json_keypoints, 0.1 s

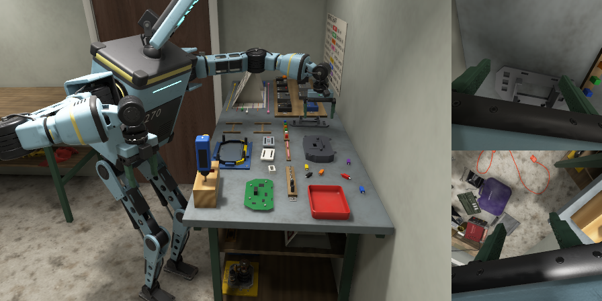R 353 -376 144, 1 0 -100, 17 99 0, 70. L 615 512 70, 0 0 -100, -94 -35 0, 110. Base. Camera 1018 -985 650, -47 76 -44, 86 51 -4
{"right": {"points": [352.0, -376.7, 263.8, 345.0, -420.6, 143.6, 360.2, -331.9, 144.0]}, "left": {"points": [614.0, 512.1, 190.0, 553.7, 489.5, 69.7, 675.5, 534.5, 70.3]}, "base": [0.0, 0.0, 0.000]}

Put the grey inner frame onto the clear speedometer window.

{"right": {"points": [351.3, -376.1, 264.3, 344.4, -420.1, 144.2, 359.6, -331.4, 144.5]}, "left": {"points": [590.4, 533.5, 194.8, 530.0, 510.8, 74.6, 651.7, 555.8, 75.0]}, "base": [-0.2, 0.0, 0.000]}
